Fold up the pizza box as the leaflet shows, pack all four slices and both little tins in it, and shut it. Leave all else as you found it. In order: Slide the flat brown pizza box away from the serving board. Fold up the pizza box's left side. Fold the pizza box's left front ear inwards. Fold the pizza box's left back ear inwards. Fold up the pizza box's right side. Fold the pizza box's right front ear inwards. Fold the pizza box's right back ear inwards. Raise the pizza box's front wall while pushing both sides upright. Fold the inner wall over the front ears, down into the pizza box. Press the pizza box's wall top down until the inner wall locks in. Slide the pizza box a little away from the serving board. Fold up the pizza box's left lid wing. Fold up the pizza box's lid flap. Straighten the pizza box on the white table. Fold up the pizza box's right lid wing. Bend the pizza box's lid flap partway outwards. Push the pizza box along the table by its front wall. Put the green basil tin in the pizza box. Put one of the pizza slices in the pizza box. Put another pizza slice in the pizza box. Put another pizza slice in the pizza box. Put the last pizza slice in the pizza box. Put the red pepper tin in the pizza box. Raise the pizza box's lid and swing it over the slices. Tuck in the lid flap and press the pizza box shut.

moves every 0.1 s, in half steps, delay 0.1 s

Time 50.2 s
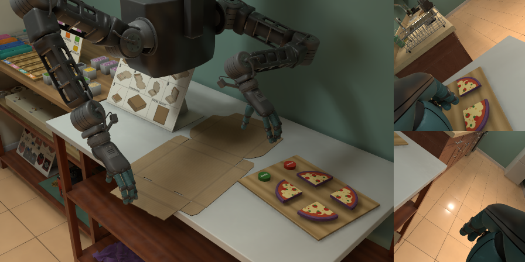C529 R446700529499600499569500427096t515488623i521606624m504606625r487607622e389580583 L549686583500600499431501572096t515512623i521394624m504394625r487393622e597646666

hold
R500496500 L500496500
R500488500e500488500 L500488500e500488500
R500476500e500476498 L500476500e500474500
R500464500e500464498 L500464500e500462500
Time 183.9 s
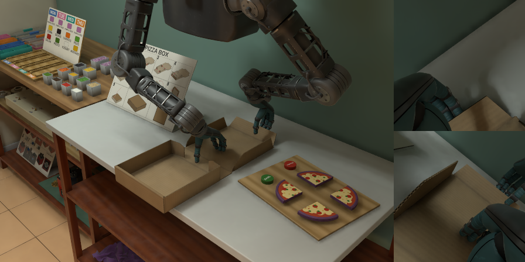C529 R510731624503600501568497574096t515491623i521604625m504605625r487605621e438660667 L562723654483597484431476432050t515485624i521421625m504421625r488421621e599643579

hold
Rt500503501
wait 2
R484482500496500510500t500506503i500495501m500489501r500495500 L506466500502498496500t500508500i500491500m500491500r500491500
R478444498t500505502m500494500 L512436496506496494500t500510500i500490500m500490500r500490500
R472436478500512506500t500503501m500504499r500495500 L508446464508488494500
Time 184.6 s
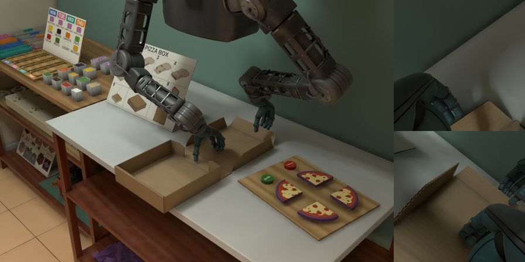C529 R508728625500600500568500574089t515494624i521601626m504595627r488602621e437660667 L562719654485598485431479431058t515489624i521416625m504417625r488416622e599643578

R462458458506526502500t500509501i500498501m500504499 L502476428508480494500
R452474446510534502500t500500499i500499500 L494494402508474496500
R452478446510536500500t500502500i500498500m500498499 L492500398508474496500
R454480448510538500500t500507501i500494501m500497500 L494502398506474496500
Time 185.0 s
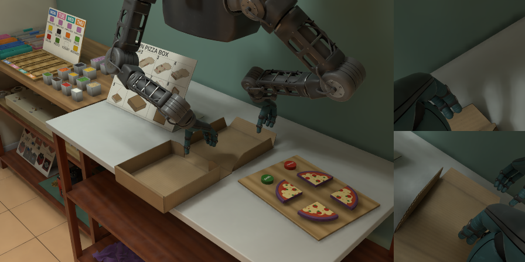C529 R499719616499600505580498560084t515499625i521598627m504599625r488599621e432659667 L563713639490599489442486420069t515495624i521411625m504411625r488411621e603633565

R452482448512538500500t500497500i500505498m500499500 L494504398506472496500
R452482446512536500500m500501500 L494506398506472496500
R452482446510536500500 L494508398506474496500
R452482448510536500500m500501500 L494510398506474498500
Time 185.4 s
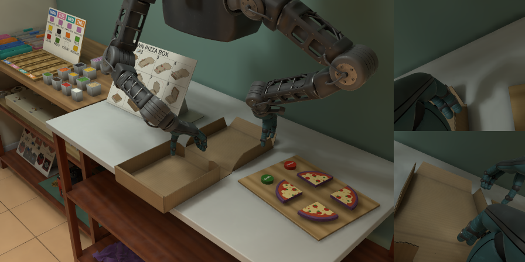C529 R490714605502599513593494535085t515497625i520596627m504598625r488599621e429657666 L562714617495600493458491409069t515495624i521411625m504411625r488411621e604618549

R452484448510536500500i501505498 L494514398506474498500
R454486446510536502500 L494518400506474496500
R454488448512536502500 L494522404506474496500
R452490450512536500500i500505498 L494536410506474498500
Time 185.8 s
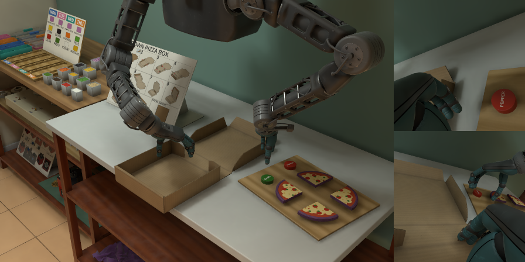C529 R480711594506598520599493508087t515496625i521596627m504598625r488599621e427656663 L561717596499600497476496403069t515495624i521411625m504411625r488411621e602604540

R452494448510536500500 L496546420506478498500
R452498450510536500500 L496534452504486498500
R452500448510536500500
R452502448510536500500 L500502502500500500500
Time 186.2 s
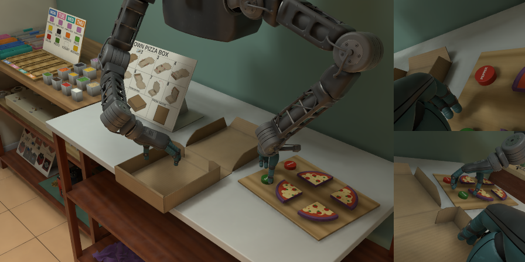C529 R470710583512596526598493481087t515496625i521597627m504598625r488599621e426654659 L560724582500600500489500401069t515495624i521411625m504411625r488411621e601603538

R452504448510536500500
R452504450510536502500
R452504448510536502500
R452504448510536500500
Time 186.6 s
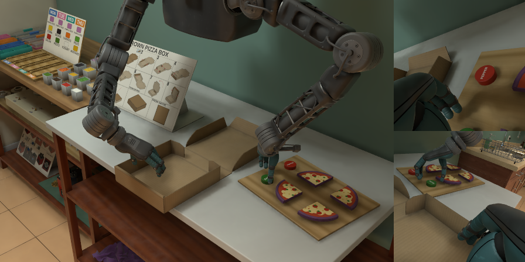C529 R460710572519594529589496455087t515496625i521597627m504598625r488599621e426652654 L560724583500600500489500401069t515495624i521411625m504411625r488411621e601603538

R452504450510536500500
R452504450510536502500
R456510452510534502500
R472532468506526500500
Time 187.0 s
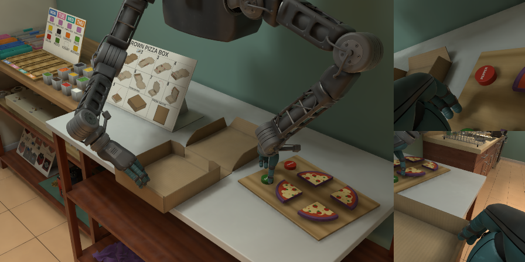C529 R450711561527591531574501433087t515496625i521597627m504598625r488599621e425649648 L560724583500600500489500401069t515495624i521411625m504411625r488411621e601603538

R492556490504518500500
R514560514
R528544526
R532524534
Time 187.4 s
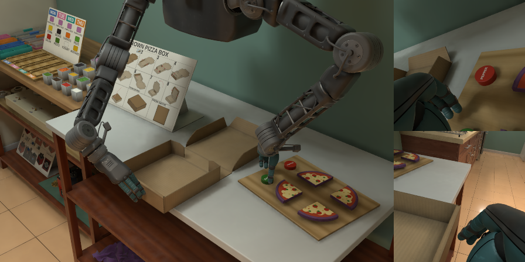C529 R449721560531590530566503425087t515496625i521597627m504598625r488599621e428649645 L560724583500600500489500401069t515495624i521411625m504411625r488411621e601603538

R530508536
R528502536500502500500
R530500534i501506497
R530500534500502500500i501506496
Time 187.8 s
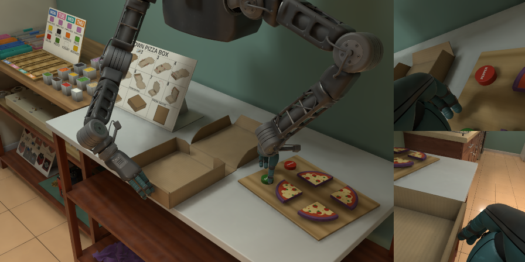C529 R456723568530591530565503424087t515495625i521597627m504598625r488599621e429654653 L560724583500600500489500401069t515495624i521411625m504411625r488411621e601603538

R524498532i501505497
R496484512i500500499
R466468494i500497501
R444454506
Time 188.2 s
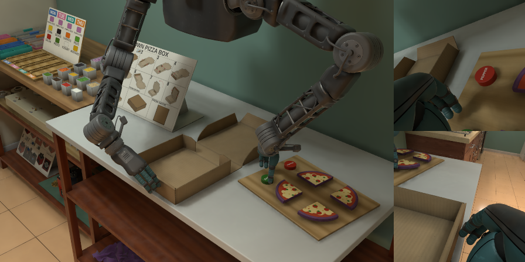C529 R458721572530591529565503424089t515495625i521601624m504598625r488599621e429656661 L560724583500600500489500401069t515495624i521411625m504411625r488411621e601603538

R438454540500500500500e454490546
R444460566498500502500
R456468572494498506500
R476482582492498508500
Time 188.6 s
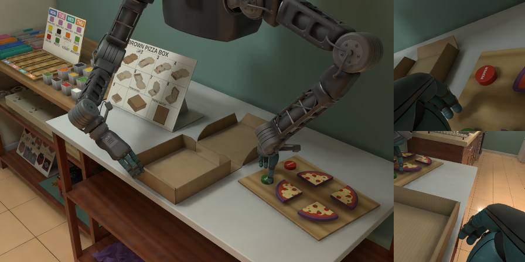C529 R445712581529592528565502424088t515495625i521598625m504598625r488599621e421654669 L560724583500600500489500401069t515495624i521411625m504411625r488411621e601603538

R490494592488498512500
R498502600486498514500
R502504602486496514500
R502506602486496514500
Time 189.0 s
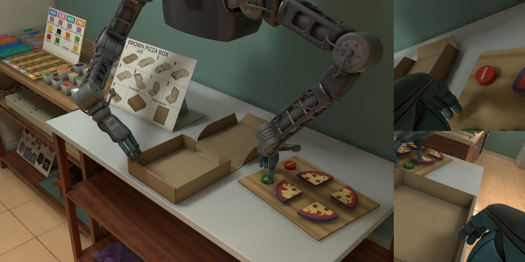C529 R443710600520596519566502425088t515495625i521598625m504598625r488599621e418653692 L560724583500600500489500401069t515495624i521411625m504411625r488411621e601603538

R502506602484496516500
R502508604484496516500
R504506604486498514500
R502506602486498514500
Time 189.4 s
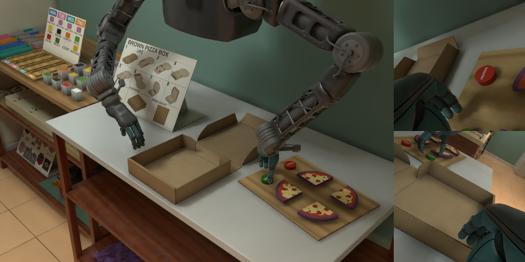C529 R443712622508599508568501427088t515495625i521598625m504598625r488599621e417644717 L560724583500600500489500401069t515495624i521411625m504411625r488411621e601603538

R504506594486498514500
R502504560490498510500
hold
hold
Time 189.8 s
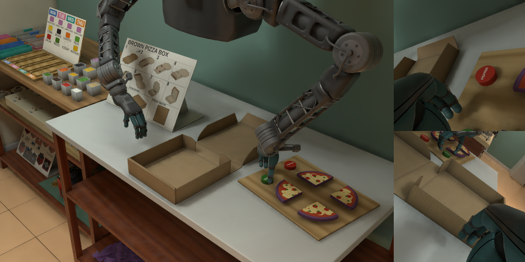C529 R443713638500600500569500428088t515495625i521598625m504598625r488599621e415629734 L560724583500600500489500401069t515495624i521411625m504411625r488411621e601603538

hold
hold
hold
L502500500
hold
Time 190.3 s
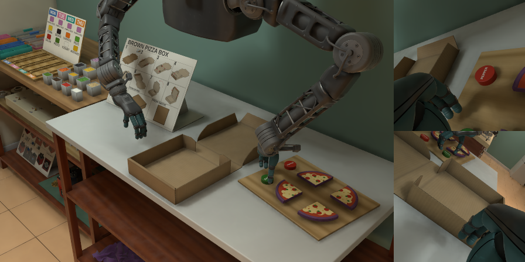C529 R443713637500600500569500428088t515495625i521598625m504598625r488599621e415629734 L560724583500600500489500401069t515495624i521411625m504411625r488411621e601603538

hold
hold
L496516498
L492532498
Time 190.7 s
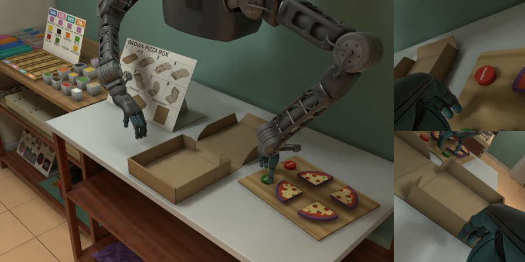C529 R443713637500600500569500428088t515495625i521598625m504598625r488599621e415629734 L560724583500600500489500401069t515495624i521411625m504411625r488411621e601603538

L492532500
L496524500
L500512498
Lm500499501
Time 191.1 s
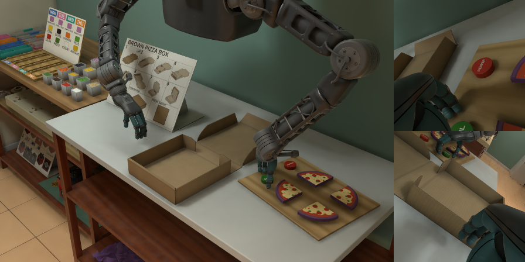C529 R443713637500600500569500428088t515495625i521598625m504598625r488599621e415628734 L559729583500600500489500401070t515496624i521411625m504411624r488411621e600608539

hold
hold
L500504496t500494500i500506500m500505501r500505500
L502498496
L502496496i500506500r500505500
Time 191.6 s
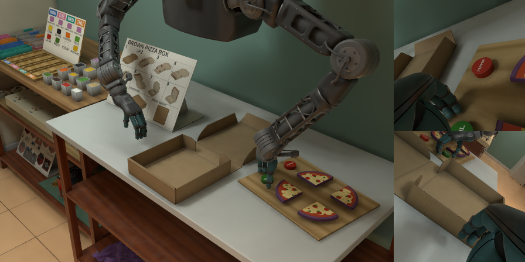C529 R443713637500600500569500428088t515495625i521598625m504598625r488599621e415629734 L559729582500600500489500401066t515493624i521414625m504412625r488413621e600608539

Lt500495500i500505500m500505500r500505500
Lt500495500i500505500m500505500r500505500
Li500505500m500505500r500505500
Lt500496500i500505500m500505500r500505500
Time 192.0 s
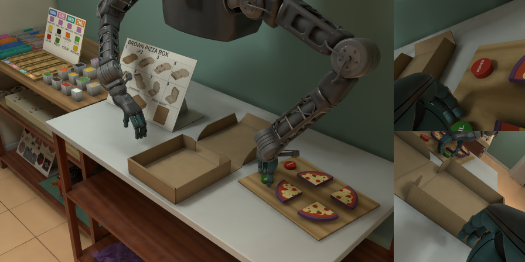C529 R443713637500600500569500428088t515495625i521598625m504598625r488599621e415629734 L559728582500600500489500401052t515487624i521421625m504419625r488420621e601608539

Lt500496500i500505500m500505500r500505500
Lt500496500i500504500m500505500r500505500
Lt500496500i500504500m500505500r500505500
Lt500496500i500504500m500505500r500505500
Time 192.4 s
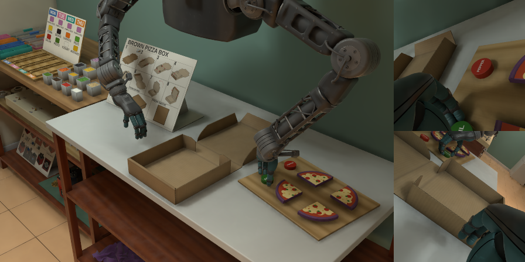C529 R443713637500600500569500428088t515495625i521598625m504598625r488599621e415629734 L559728582500600500489500401042t515483624i520427625m504426625r488426621e601607539

Lt500496500i501504500m500505500r500505500
Lt500501500i501504500m500502500r500505500
Lt500498500i500501500r500504500
Lt500490498i499503499m500502499
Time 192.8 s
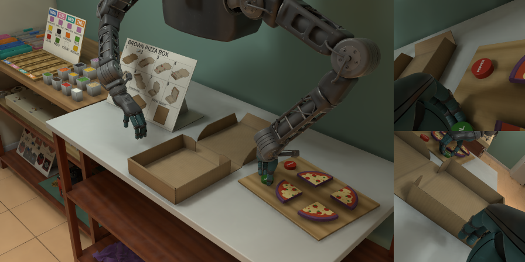C529 R443713637500600500569500428088t515495625i521598625m504598625r488599621e415629734 L559728582500600500489500401038t515482624i521430625m504429626r488432621e601607539

Lt501483497i499506499m500504499
Lt501482496i500508498m500505498
L500496500t501486497m500507498r500502500
L498472500t500489498i500507498m501506498
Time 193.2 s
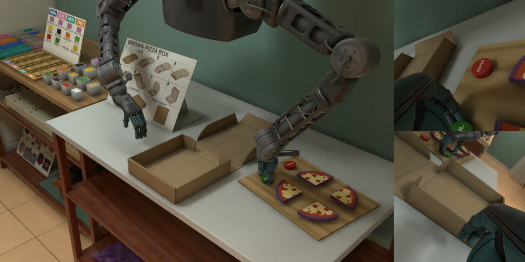C529 R443713637500600500569500428088t515495625i521598625m504598625r488599621e415629734 L559728582500600500489500401035t516478624i521430625m504428626r488434621e601607539

L496448502
L478444514500492500500
L454452530500482500500
L430464546500474500500
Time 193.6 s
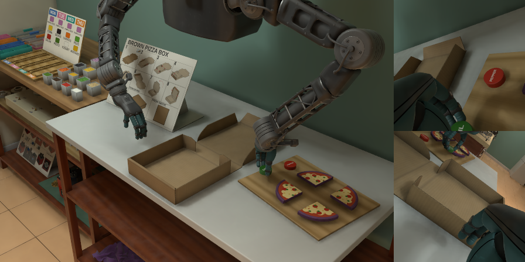C529 R443713637500600500569500428088t515495625i521598625m504598625r488599621e415629734 L556719584500600500493500400035t515479624i521430625m504429625r488435621e601601537

L416472554500468500500
L410480560500466500500
L408486560500466500500
L408494562500464500500
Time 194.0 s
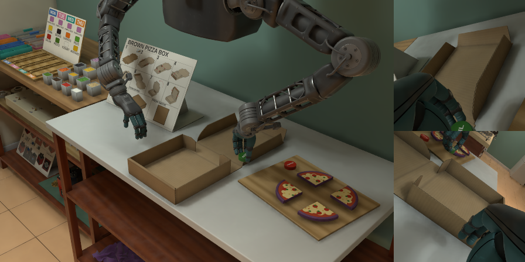C529 R443713637500600500569500428088t515495625i521598625m504598625r488599621e415629734 L538713595500600500516500401035t515479624i521430625m504429625r488435621e600607539

L408498562500464500500
L408500562500464500500
L408502560500464500500t501488498i499506499
L408502560500464500500i499507499
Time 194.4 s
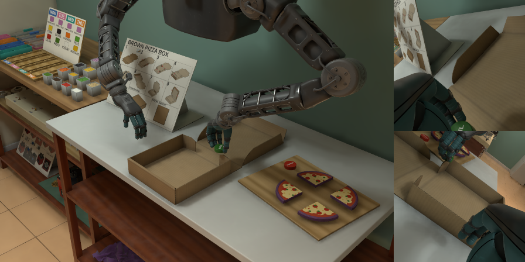C529 R443713637500600500569500428088t515495625i521598625m504598625r488599621e415629734 L518713608500600500541499409035t515479624i521430625m504429625r488435621e597623546

L408502562500464500500e478586580
L406502562500464502500t501486497i500508498m500507498e474584592
L414502558500466502500t501484497i500509498e472572592
L446500536500480500500t501483496e480542558
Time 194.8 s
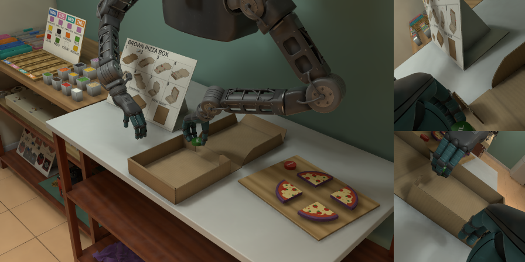C529 R443713637500600500569500428088t515495625i521598625m504598625r488599621e415629734 L499713621500600500564500423035t516479624i521431625m504429625r488435621e592642562

R500500500 L482500512500494500500
Lt501486497i499508498
Lt500489498i499506499m500506499
L500504502
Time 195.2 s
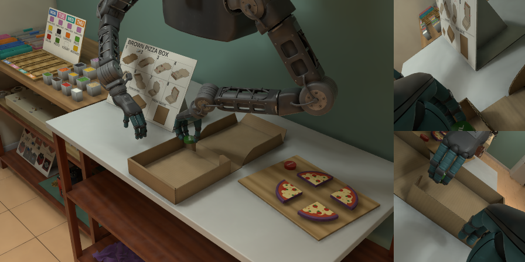C529 R443713637500600500569500428088t515495625i521598625m504598625r488599621e415629734 L494713624500600500568500427034t516479624i521431625m504429625r488435621e589647570

L500532500
L500562498m501506498
L500568496
L498554498
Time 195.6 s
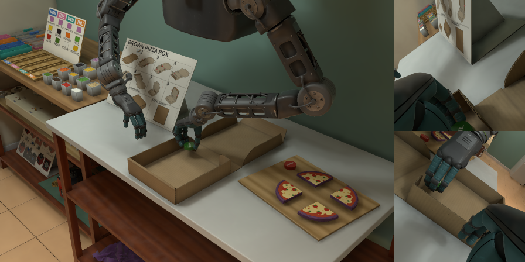C529 R443713638500600500569500428088t515495625i521598625m504598625r488599621e415628734 L494722624500600500568500427035t516479624i521430625m504429626r488435621e588648570

L500540500
L500528500
L500514500
hold
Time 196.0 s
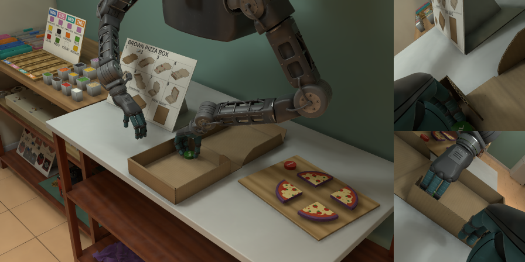C529 R443713638500600500569500428088t515495625i521598625m504598625r488599621e415628734 L494730624500600500568500427035t516479624i521430625m504429625r488435621e586650571

Lt500486497i500507498
Lt500484497i500508498
Lt500487498i500506499m500505499
Lt500496500i500502500m500502500
L500500500t500501500i500499500m500499500r500499500
L500496500t500503500i499497500m500497500r500496500
L500490500t500505500i499495500m500495500r500494500
L500468500t500516500i500482500m500483500r500478500
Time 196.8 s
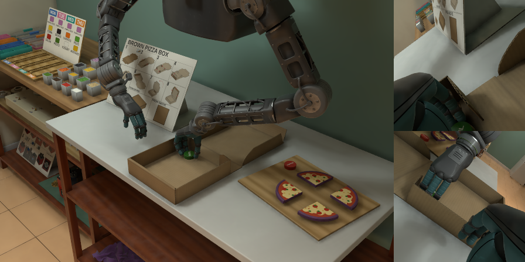C529 R443713638500600500569500428088t515495625i521598625m504598625r488599621e415629734 L494729624500600500568500427039t516482624i521429625m504427626r488433621e585650571

L502446498t499525500i500472500m500475500r500469500
L510426494t500520500i500473499m500478500r500471500
L524420490500500502500t500514498m500484499r500482499
L558444478498502504500i500495499r500492500
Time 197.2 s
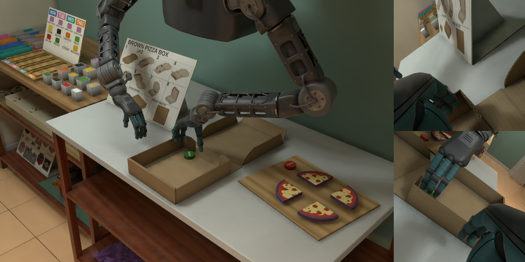C529 R443713638500600500569500428088t515495625i521598625m504598625r488599621e415628734 L495716623500600500568500427091t515506625i521399625m504402626r488400622e588648569

L588476464496504504500
L604492456496506504500r500499500
L606494456496506504500
L606496456496506502500
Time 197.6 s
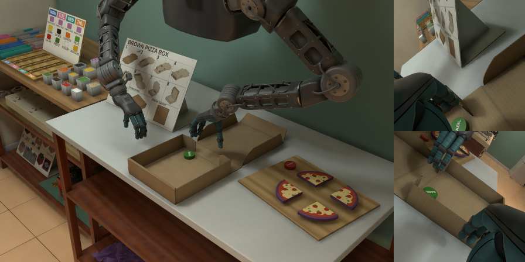C529 R443713637500600500569500428088t515495625i521598625m504598625r488599621e415628734 L513711615496600498566501425096t515510623i521396625m504396625r488396622e600632559

L606496456496508500500
L606496454498508498500
L606496456500508498500
L606496456500510496500
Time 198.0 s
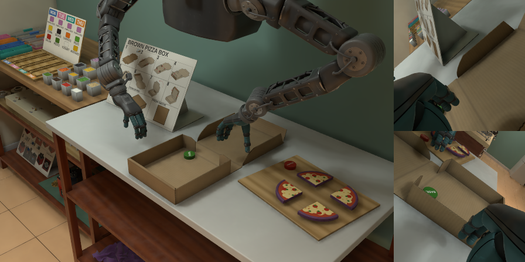C529 R443713637500600500569500428088t515495625i521598625m504598625r488599621e415628734 L536710606496600496561499421096t516510623i521396625m504396625r488395622e606608546

L604498456500510496500
R500500500 L604502454500508496500
L606506456502506494500
L606514456
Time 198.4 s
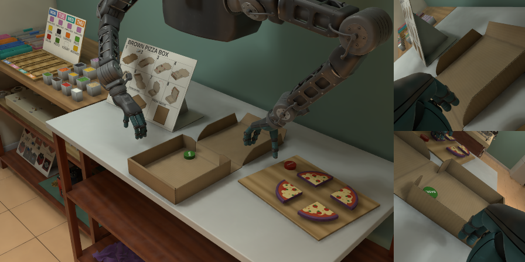C529 R443713638500600500569500428088t515495625i521598625m504598625r488599621e415628734 L559710597498600497556498417096t516510623i521396625m504396625r488395622e603589536

L604522456504502496500
L600528458504500498500
L600532460502498498500
L600538458502494500500
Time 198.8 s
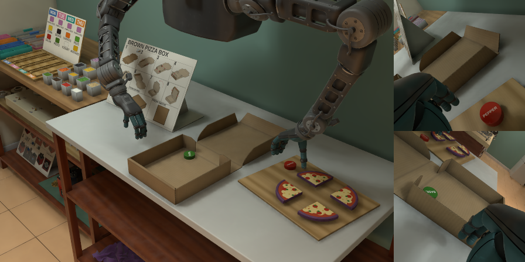C529 R443713637500600500569500428088t515495625i521598625m504598625r488599621e415628734 L581714588500600499555499417096t516510623i521396625m504396625r488395622e600583533

L594536462502494500500
L558524476
hold
L500502500
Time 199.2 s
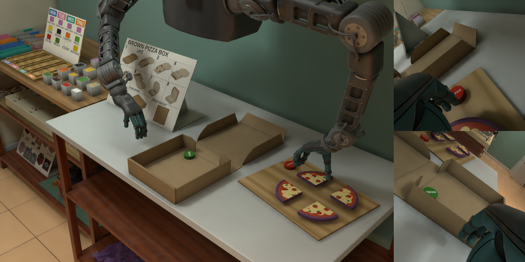C529 R443713638500600500569500428088t515495625i521598625m504598625r488599621e415628734 L597721581500600501558500418096t516510623i521396625m504396625r488395622e602587536

hold
hold
hold
hold
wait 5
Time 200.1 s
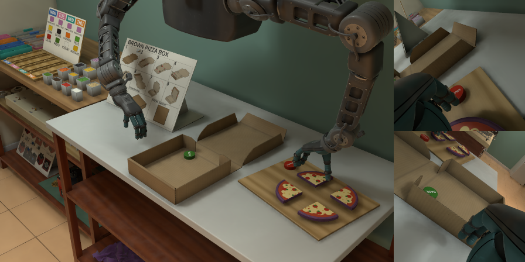C529 R443713638500600500569500428088t515495625i521598625m504598625r488599621e415629734 L596721582500600500558500418096t516510623i521396625m504396625r488395622e602587536

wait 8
L500516500
L500534500
L498538502500498500500
L498530502
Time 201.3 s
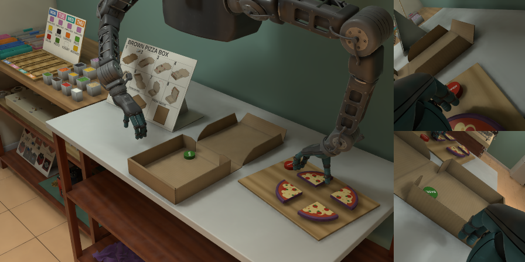C529 R443713638500600500569500428088t515495625i521598625m504598625r488599621e415629734 L596725582500600500558500419096t516510623i521396625m504396625r488395622e604590537

L500524500
L500518500
L500510500
hold
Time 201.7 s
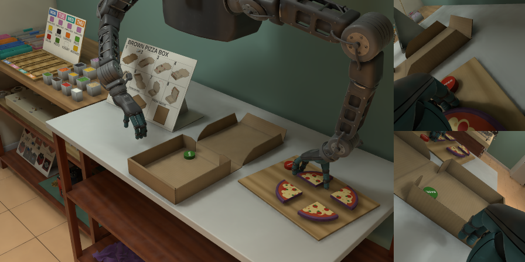C529 R443713637500600500569500428088t515495625i521598625m504598625r488599621e415628734 L596729582500600501559501419096t516510623i521396625m504396624r488395622e606594540

hold
Lm500500501
hold
hold
Lm501500502
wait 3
L500498502t499491501i500507500m500504500r500505500
L500490502i500507501
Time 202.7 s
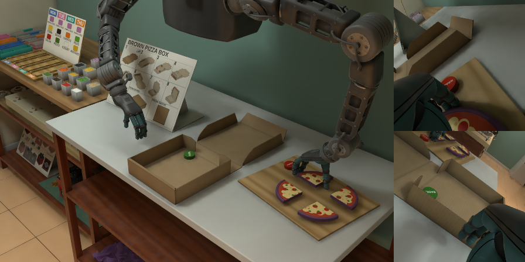C529 R443713637500600500569500428088t515495625i521598625m504598625r488599621e415629734 L596729582499600502559502419096t516510623i521396625m504396626r488395622e606595540

L500490502t500492500i500506500r500505500
L500494500t500495500i500505500m500504500r500505500
Lt500494500i500505500m500505500r500505500
Lt500497500i500505500r500505500
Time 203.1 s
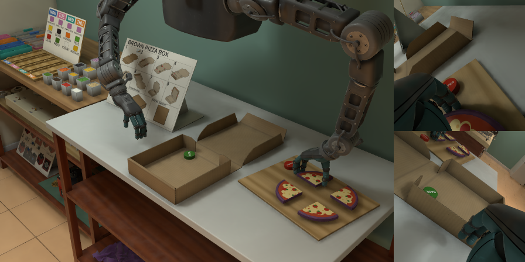C529 R443713637500600500569500428088t515495625i521598625m504598625r488599621e415629734 L596728582500600500559500419083t515500624i521405625m504400625r488402622e605593539

Lt500499500i501505500m500505500r500499500
Li501505500m500505500r500499500
Li500505500
Lt499496501i500501500m499500500r500501500
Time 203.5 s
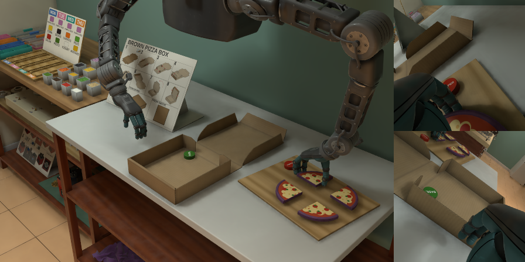C529 R443713638500600500569500428088t515495625i521598625m504598625r488599621e415628734 L596728582500600500559500419077t516500624i521411625m504406625r487402621e605593539

Lt500490501i500502500
Lt500486501i500503500m500501500r500502500
Lt500489501i500505501m500503500
Lt500491500i500506500m501504500r500502500
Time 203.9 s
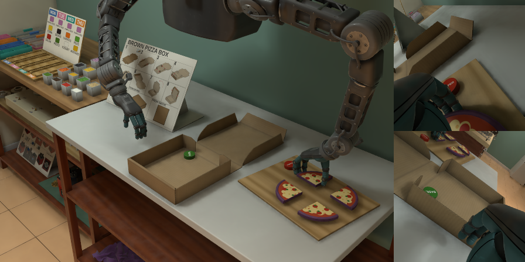C529 R443713638500600500569500428088t515495625i521598625m504598625r488599621e415629734 L596728582500600500559500419075t515498625i521411625m504405625r487403621e605593539

Lr500503501
L500496500
L496478500m500503500
L488458502
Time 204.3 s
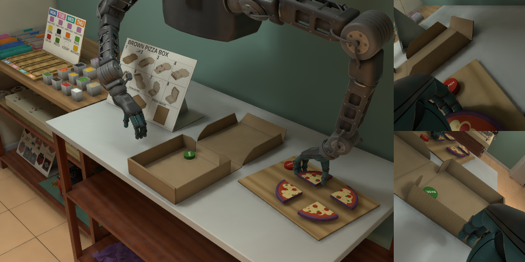C529 R443713638500600500569500428088t515495625i521598625m504598625r488599621e415629734 L596727582500600500559500419072t516496624i521413625m504407626r487405622e605593539

L456454510498500500500
L422458520
L402462526498500502500t500491500i499506500m500504499r500500499
L396464526496498502500
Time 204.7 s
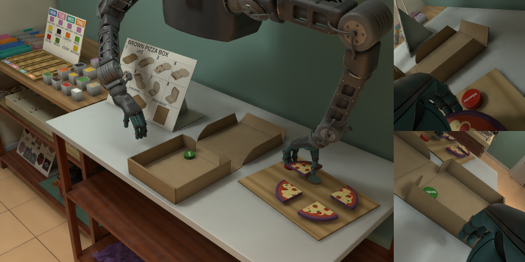C529 R443713638500600500569500428088t515495625i521598625m504598625r488599621e415629734 L584718585500600499559499419070t516495624i521413625m504407626r487405622e601585535

L394470526496496502500
L394474528498496504500t500491500i500506500m500503500r500502500
L392482528498494504500
L392488528498494504500
